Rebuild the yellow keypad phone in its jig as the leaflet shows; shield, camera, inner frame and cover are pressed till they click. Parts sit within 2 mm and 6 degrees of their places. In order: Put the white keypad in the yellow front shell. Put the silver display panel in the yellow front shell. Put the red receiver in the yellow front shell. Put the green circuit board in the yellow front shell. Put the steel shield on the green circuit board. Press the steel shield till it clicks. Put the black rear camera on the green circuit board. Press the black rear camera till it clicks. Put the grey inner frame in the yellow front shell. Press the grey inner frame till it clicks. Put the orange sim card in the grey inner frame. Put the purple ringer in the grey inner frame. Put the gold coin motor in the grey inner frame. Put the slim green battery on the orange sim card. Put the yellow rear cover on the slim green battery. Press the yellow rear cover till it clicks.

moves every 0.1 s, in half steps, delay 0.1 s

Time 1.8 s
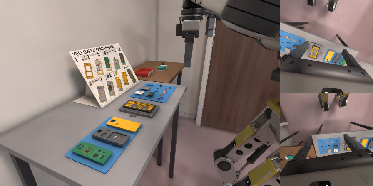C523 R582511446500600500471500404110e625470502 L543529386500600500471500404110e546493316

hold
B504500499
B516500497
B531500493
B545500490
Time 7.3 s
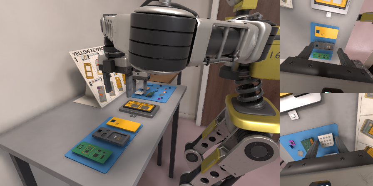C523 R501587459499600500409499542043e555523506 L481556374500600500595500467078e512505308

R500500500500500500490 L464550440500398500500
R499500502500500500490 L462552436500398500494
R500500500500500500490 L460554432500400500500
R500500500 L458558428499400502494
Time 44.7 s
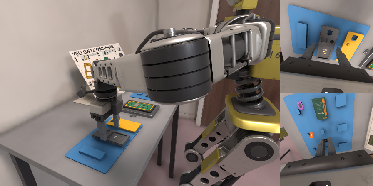C523 R523578470501600500409501541011e572517521 L476583363500600500543500590066e515513304

R439500407
R437500406
R437500406
R437500409
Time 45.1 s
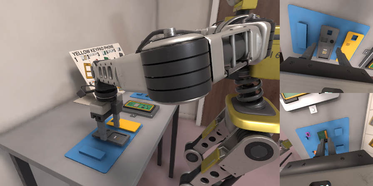C523 R509578450501600500409501542011e554519506 L476583363500600500543500590066e515513304

R437500409
R437502409
R439504410500502503500
R446512421
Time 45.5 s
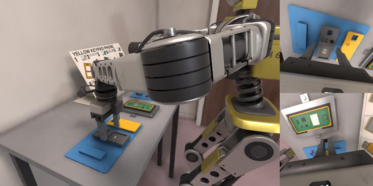C523 R496578431500600500409500542011e542520486 L476583363500600500543500590066e515513304

R456520436
R472528465500500500500
R489530488
R497520500
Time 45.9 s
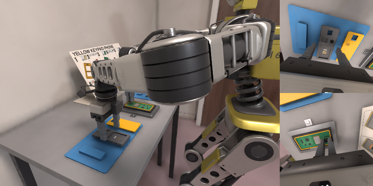C523 R490583422501600500410500543011e538522474 L476583363500600500543500590066e515513304

hold
hold
hold
R500502500
R500506500
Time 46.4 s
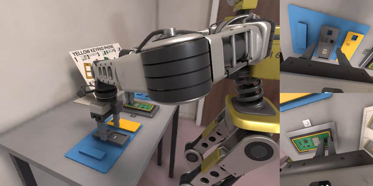C523 R490584422500600500410500543011e538522474 L476583363500600500543500590066e515513304

hold
hold
hold
R500500500500500500510
R500500500500500500506
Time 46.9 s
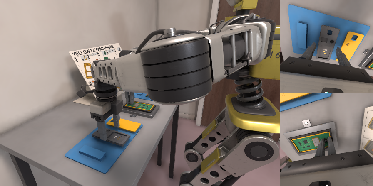C523 R490585422500600500410500543011e538523474 L476583363500600500543500590066e515513304

hold
hold
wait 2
R500488500
R500478500
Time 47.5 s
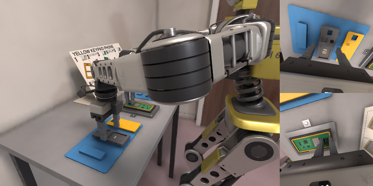C523 R490584422500600500410500543017e538522474 L476583363500600500543500590066e515513304

R500482500
hold
hold
R500500500500500500483
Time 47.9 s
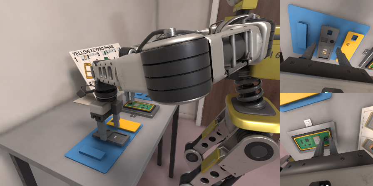C523 R490582422500600500410500543017e538521475 L476583363500600500543500590066e515513304

hold
hold
hold
R500502500
R500508500
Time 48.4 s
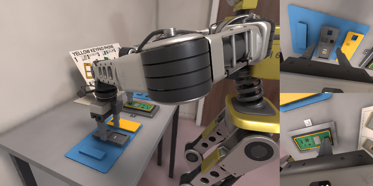C523 R490582422500600500410500543000e538521475 L476583363500600500543500590066e515513304

R500516500
R500512500
hold
hold
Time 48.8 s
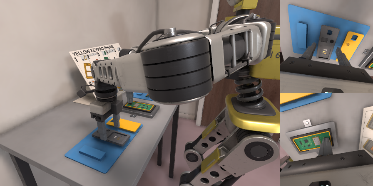C523 R490584422500600500410500543000e538522474 L476583363500600500543500590066e515513304

R500510500
R500518500
R500522500
R502526501
R502526501
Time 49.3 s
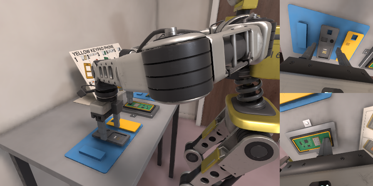C523 R490584422500600500410500543000e538522474 L476583363500600500543500590066e515513304

hold
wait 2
R500514500
R500504500
R500502500
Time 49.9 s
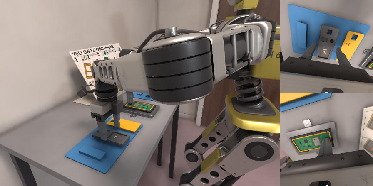C523 R490584422500600500410500543000e538522474 L476583363500600500543500590066e515513304

hold
hold
hold
R505486507 L500508500
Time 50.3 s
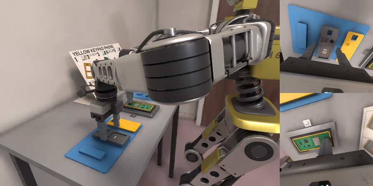C523 R490584422500600500410500543000e538522474 L476583363500600500543500590066e515513304

R514470514500502500500 L498516499
R535468536500506500500 L500518500
R559480558500510500500 L500514500
R572492570500514500500
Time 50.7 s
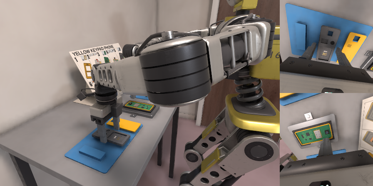C523 R495579427500600500411500545000e540520480 L476586363500600500543500590066e514514304

R575498573500516500510 L500502500500500500460
R578500573500516500509 L501500498500500500460
R578502573500518497513 L500500500500500500460
R576502574500518497500 L500500500500500500490
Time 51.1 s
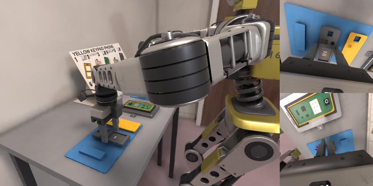C523 R513578444499600500417499556013e553520504 L476587363500600500543500590055e514514305

R576502574500518497506e569492574 L500500500500500500490
R578502573501518498500 L500500500500500500490
R576504571501516498505
R568510565501514498500
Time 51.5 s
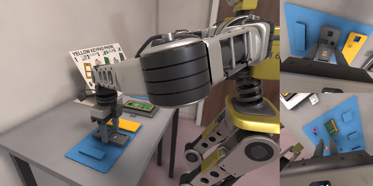C523 R527578457499600500424499565024e565519516 L476587363500600500543500590055e514514305

R557518556500510497506
R535526533498506499500
R514528514
R503520503
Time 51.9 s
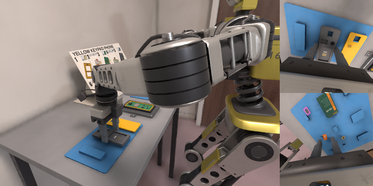C523 R537582467500600499429500570030e580519525 L476587363500600500543500590055e514514305

hold
hold
hold
L502476504
L506454512
